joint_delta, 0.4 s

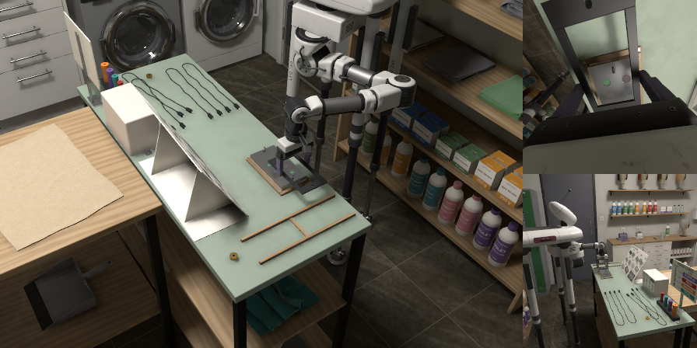R joints -90 95 84 126 83 92 72, 586 175 74, 0 0 -100, 95 -32 0, 99. Torso joints 624. Base. Camera 1744 911 1287, -59 -44 -68, -61 79 2

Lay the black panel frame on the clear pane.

R565509493587483484349490 B500500500
